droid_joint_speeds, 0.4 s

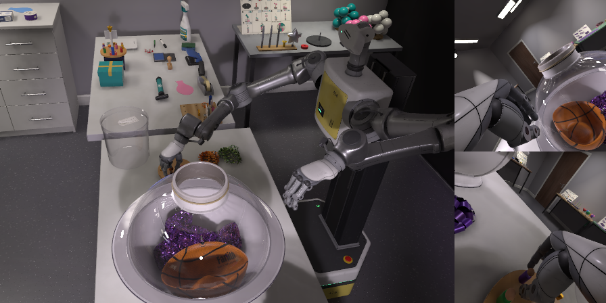R joints 57 26 -57 75 43 -52 30, 788 -37 29, 4 6 -100, 87 49 7, 17, tips 15 27 134, 16 74 135, 7 47 77, -11 44 69. L joints 52 132 -64 135 38 -34 89, 505 552 397, 39 15 -91, -85 -31 -42, 8, tips 17 -38 134, 25 -62 136, 7 -63 135, -12 -64 131. Torso joints 661. Base. Camera 908 1290 1204, -21 -76 -62, -97 23 5

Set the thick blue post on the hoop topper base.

[0.05, 0.28, 0.16, 0.50, 0.02, -0.41, 0.22, 0.83, 0.000, 0.000, 0.000, 0.000, 0.000, 0.000, 0.000, -0.001, 0.005, 0.000, 0.000, 0.003, 0.00, 0.00, 0.01, 0.00, 0.01, 0.00, 0.00, 0.92, 0.000, 0.000, 0.000, 0.000, 0.000, 0.000, 0.000, 0.000, 0.000, 0.000, 0.000, 0.000, -0.001, 0.000, 0.000, 0.000]
